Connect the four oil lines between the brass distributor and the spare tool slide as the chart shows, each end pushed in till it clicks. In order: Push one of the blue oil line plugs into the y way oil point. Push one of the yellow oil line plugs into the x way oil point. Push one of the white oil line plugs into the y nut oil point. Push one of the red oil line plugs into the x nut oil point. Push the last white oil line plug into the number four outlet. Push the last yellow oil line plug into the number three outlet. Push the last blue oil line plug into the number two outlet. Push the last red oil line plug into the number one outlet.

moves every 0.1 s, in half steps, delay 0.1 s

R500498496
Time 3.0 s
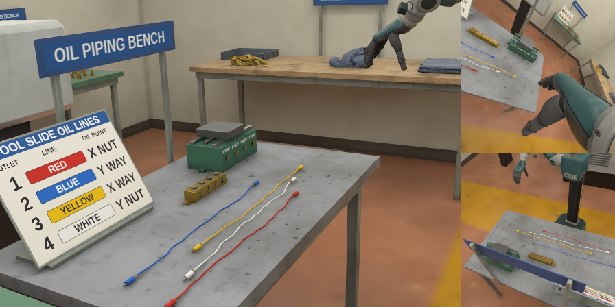C517 R613563652501600500425501566096t515488623i521606624m504606625r487607622l472604602e714513630

R500504496
R500518496e502522502
R500536498e502540502
R500550498e502552502
R500550498e502550502
R500546496e502548502
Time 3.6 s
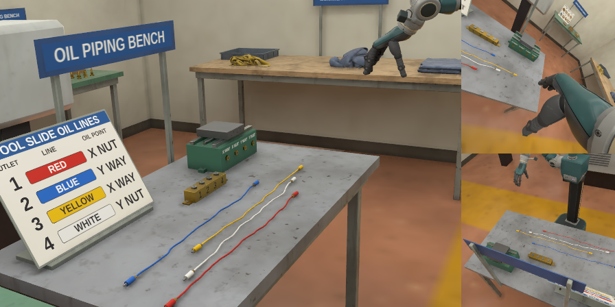C517 R613571652501600499425501566096t515488623i521606624m504606625r487607622l472604602e714521631

R500530496e502544500
R500514496
hold
hold
hold
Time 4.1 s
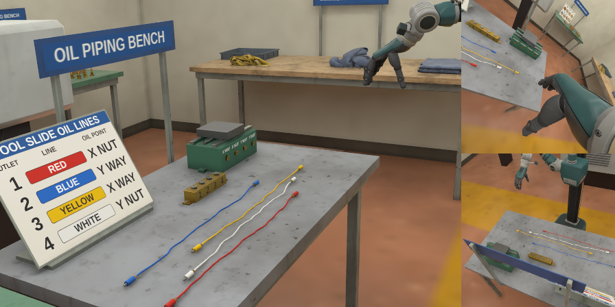C517 R613576652501600500425501566096t515488623i521606624m504606625r487607622l472604602e714527630

hold
hold
B503501502
R500498496 B511503508
B522506516
B534509525
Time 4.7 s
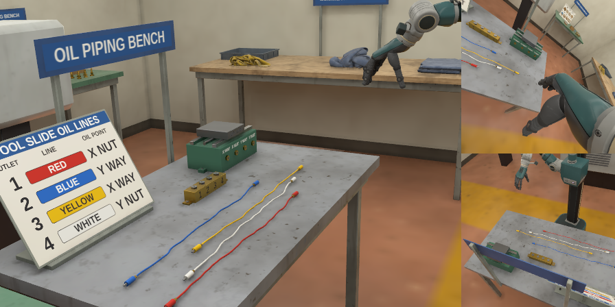C517 R610576652501600500424501565096t515488623i521606624m504606625r487607622l472604602e709527633

B543512532
B550514537
B554515540
B556516542
B555516542
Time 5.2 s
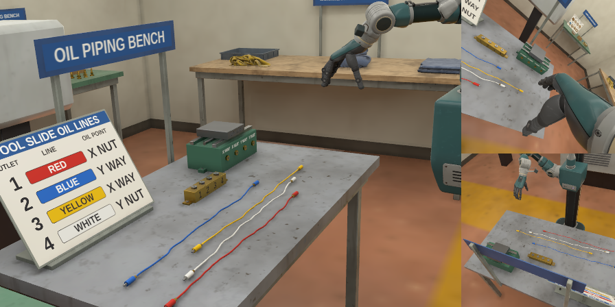C517 R573576654501600500417501555096t515488623i521606624m504606625r487607622l472604602e672526648

B552515539
B547513535
B539511529
B530508522
B518505514
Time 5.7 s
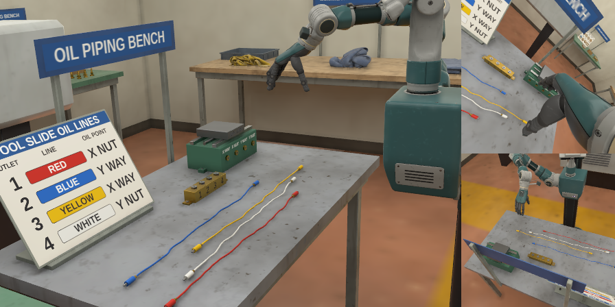C517 R535576652501600500410501544096t515488623i521606624m504606625r487607622l472604602e638527658

R504498496 B508502506
hold
hold
hold
hold
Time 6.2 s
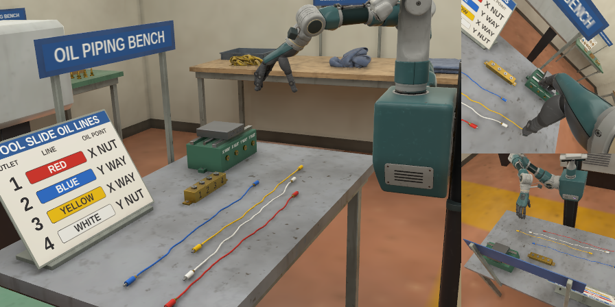C517 R531576651501600500410501543096t515488623i521606624m504606625r487607622l472604602e635527658

hold
hold
hold
hold
Rm500498500
Ri498500500m500481499r500489501l500498501
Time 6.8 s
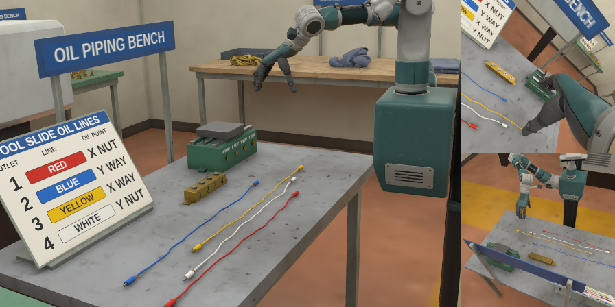C517 R531576651501600500410501543096t515488623i521606624m504606625r487607622l472604602e634527658

Ri496500500m500456485r500458494l502476507
Ri495500500m502446462r502437467l506446496
Rm502461457r503452448l507440467
Ri498500500m502485471l504464455
Rm501496488l501491467
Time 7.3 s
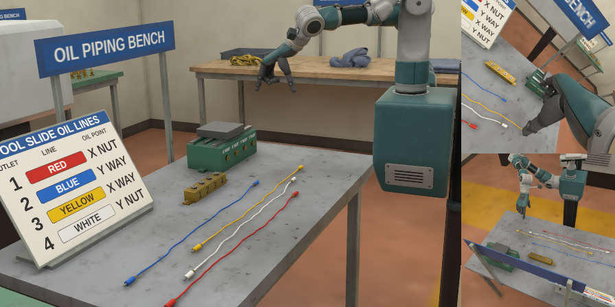C517 R531576651501600500410501543072t515488623i516604624m506545584r490540579l478540584e634527658

Rm500499494l500501488
Rm500500496r500500495l501501495
Rl501501496
R500498500500500502500r500500498l501500498
R500498506500502504500r500500499l500500499
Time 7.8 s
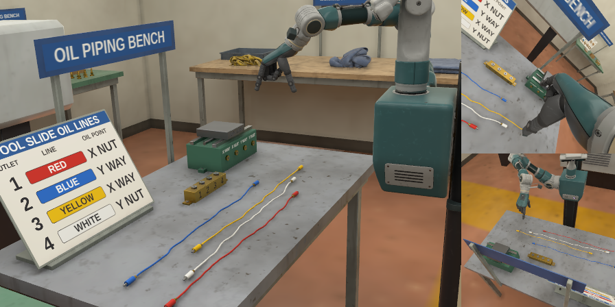C517 R531576651501600500410501543072t515488623i515606624m506544575r490540566l479539560e634527659

R499496512498504506500e512508503
R499496518497504510500e516508501
R498494524497504514500e522510503
R500494530495506516500e526514506
R500492536495508518500e528518506
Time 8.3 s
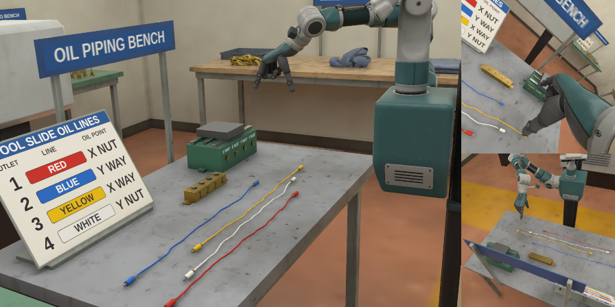C517 R530575656493600497411495546072t515488623i515606624m506544575r490540566l479539560e638529659

R499494542495508522500e530522506
R499494544494508524500e534526506
R503492548492510526500e536528506
R503494552492510528500e538532506
R505494554492508530500e538536508
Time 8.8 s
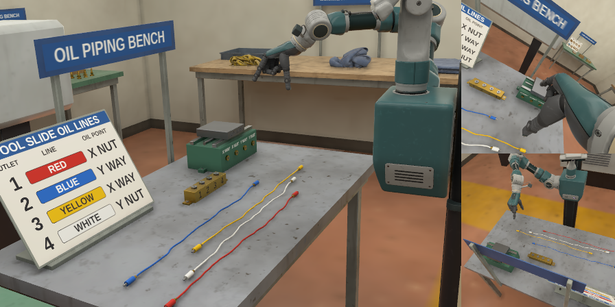C517 R529573668473596492417481553072t515488623i515606624m506544575r490540566l479539560e646534660

R507498555492508532500e538542508
R507498555490508533500e538544508
R507504553490506535500e535548510
R507506551490504537500e533552512
R507510547490504537500
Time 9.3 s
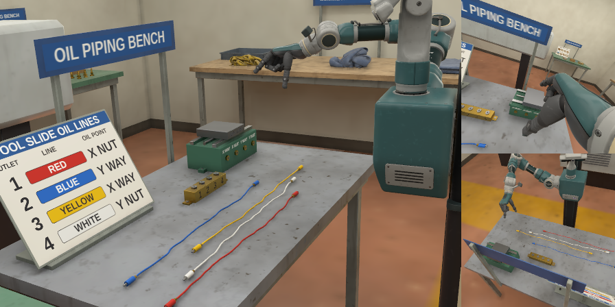C517 R529573682446583487429463560072t515488623i515606624m506544575r490540566l479539560e655545662

R505512540490502537500
R504516532490500537500
R501520522490498537500e515560513
R497524514489496539500e509560515
R492526501491492540500e503562516
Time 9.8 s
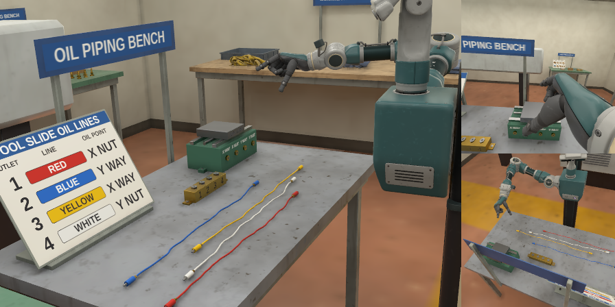C517 R529576691422560480444448564072t515488623i515606624m506544575r490540566l479539560e660560666

R487526491493488540500e493566520
R471526476503482540500e478578527
R451528453517474543500e454586537
R431528425531468542500
R418528397539460541500
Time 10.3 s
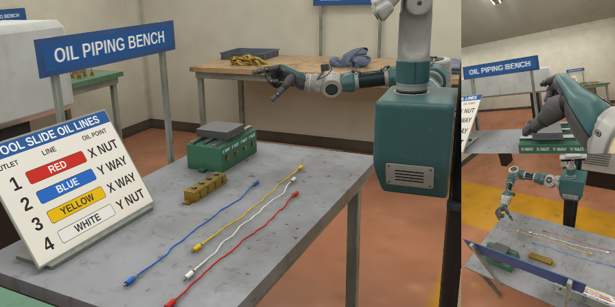C517 R521581686410530467456428554072t515488623i515606624m506544575r490540566l479539560e651580673

R416526368545454541500e392572533
R424526345550448539500e380548526
R435524324554442537500e370524520
R452538311556436536500e369518510
R472546310558432534500e366502501
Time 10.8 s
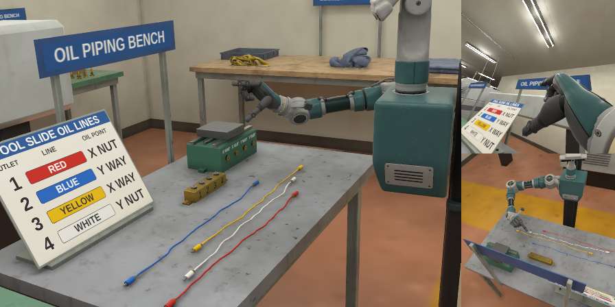C517 R503588649423520440474404501072t515488623i515606624m506544575r490540566l479539560e620592679

R490556317560428530500e366484493
R509566334560426526500e373470486
R523576357563424522500e377460476
R535584386565426520500e384450469
R541586418567426516500e392442461
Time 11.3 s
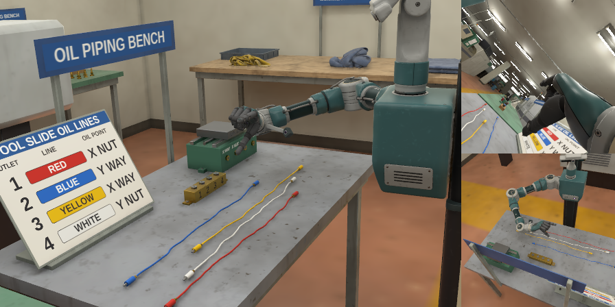C517 R504605607463544418515416448072t515488623i515606624m506544575r490540566l479539560e589584675

R543584451567428510500e403440456
R539576482570432506500e411434450
R533566512570436502500e419430445
R528550536568442500500e431430444
R521534553566448496500e442432442
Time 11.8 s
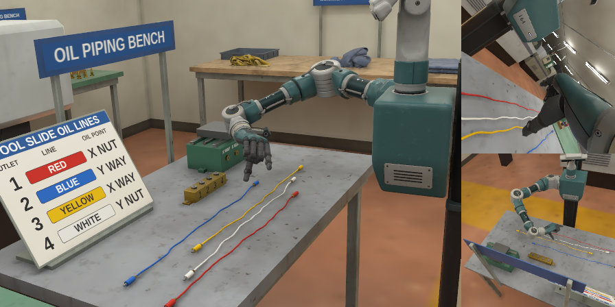C517 R515626602501585447559456432072t515488623i515606624m506544575r490540566l479539560e568568663

R514518565565454494500e450434441
R507502573563458492500e460442443
R503486574559464492500e465448446
R499474572557472492500e473454450
R498466566551478491500e477458452
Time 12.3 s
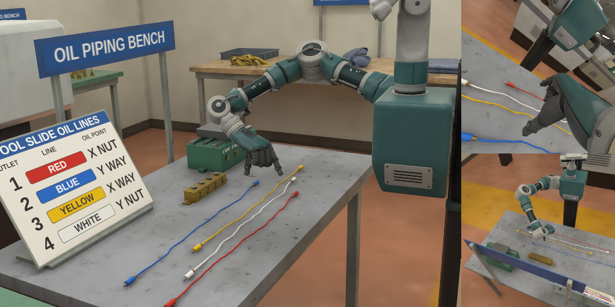C517 R518629622517599501581486443072t515488623i515606624m506544575r490540566l479539560e558553649

R498464556545482491500
R499464546539486492500
R498466536532490494500
R498472526524492496500
R499480516516494495500
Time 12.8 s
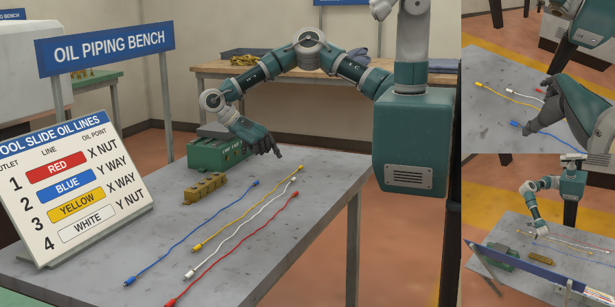C517 R518620637521591537588499452072t515488623i515606624m506544575r490540566l479539560e556545642

R502490506
hold
hold
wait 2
R502498494
hold
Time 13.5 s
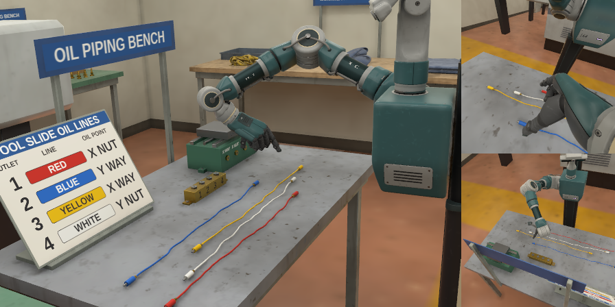C517 R518618639522588541589500454072t515488623i515606624m506544575r490540566l479539560e555545641

hold
hold
R492518501t500504501i500496501
R484538507t500510502i500491502e485544509
R479552509t500512501i500488501e479562513
R479550511t500511499i500487495e485564515
